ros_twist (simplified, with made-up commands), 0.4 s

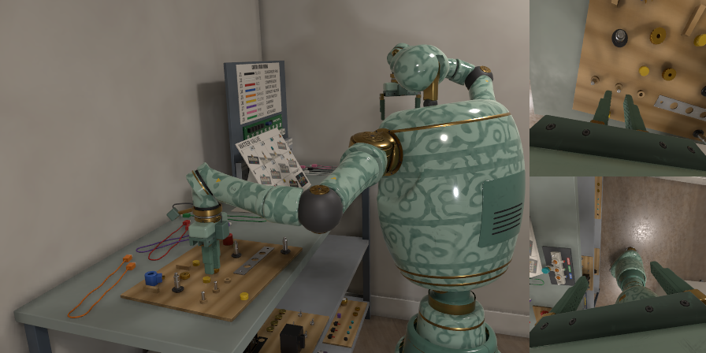R 407 -236 332, 0 0 -100, -57 -82 0, 110. L 198 641 78, 1 0 -100, 60 -80 1, 23. Base. Camera -752 1056 537, 83 -51 -23, -53 -85 -6

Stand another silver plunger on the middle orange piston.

right_twist: {linear: {x: 0.000, y: 0.000, z: 0.000}, angular: {x: 0.00, y: 0.00, z: 0.00}}
right_gripper: {position: 0.110}
left_twist: {linear: {x: -0.001, y: -0.007, z: -0.081}, angular: {x: 0.02, y: 0.00, z: 0.02}}
left_gripper: {position: 0.023}
cmd_vel: {linear: {x: 0.000, y: 0.000}, angular: {z: 0.000}}
